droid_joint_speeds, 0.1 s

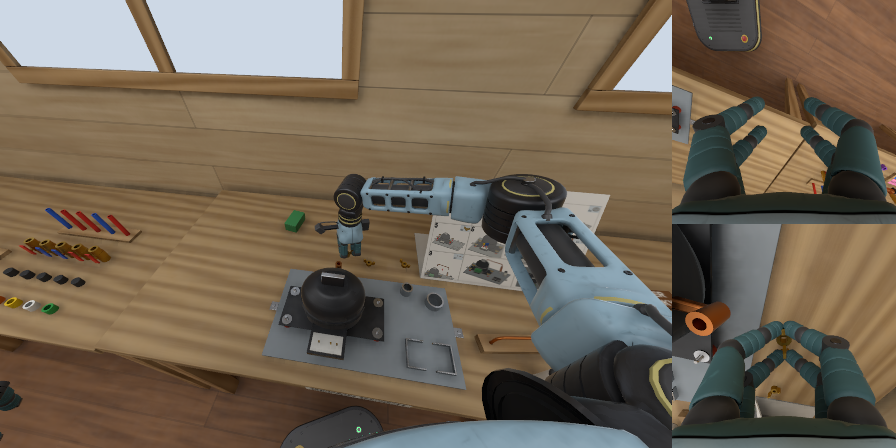R joints 84 38 -100 87 86 -76 58, 514 -172 84, 0 0 -100, 99 -13 0, 0, tips 19 -8 130, 19 6 131, -19 8 131, -19 -6 131. L joints 72 118 -62 137 104 -92 -69, 268 408 251, 0 0 -100, 0 100 0, 40, tips 18 28 131, 19 -28 131, -19 -28 131, -19 28 131. Torso joints 772. Base. Camera 131 -22 624, 67 -20 -72, -28 -96 0

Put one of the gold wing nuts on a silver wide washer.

[0.42, 0.26, 0.09, 0.77, 0.27, -0.32, 0.05, 1.00, 0.000, 0.000, 0.000, 0.000, 0.000, 0.000, 0.000, 0.000, 0.000, 0.000, 0.000, 0.000, -0.01, 0.00, -0.02, 0.01, -0.01, 0.02, 0.00, 0.64, 0.000, 0.000, 0.000, 0.000, 0.000, 0.000, 0.000, 0.000, 0.000, 0.000, 0.000, 0.000, 0.006, 0.000, 0.000, 0.00]
